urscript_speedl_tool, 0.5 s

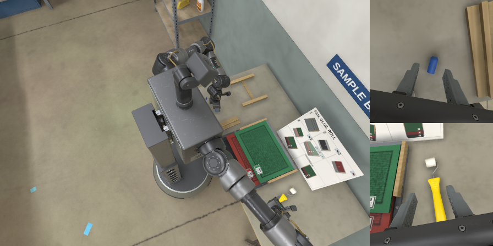R 504 1270 39, 56 75 36, 55 -1 -84, 54. L 194 1340 673, 20 98 -1, -3 0 -100, 44. Base. Camera 2161, -3 92 38, 100 3 0

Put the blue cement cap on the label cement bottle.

speedl(in_tool([0.002, 0.002, -0.007, 0.00, -0.03, -0.01]), a=5) # right
rq_move(129) # right
speedl(in_tool([-0.001, 0.004, 0.004, 0.00, -0.01, 0.03]), a=5) # left
rq_move(154) # left
set_base([0.000, 0.000, 0.000])
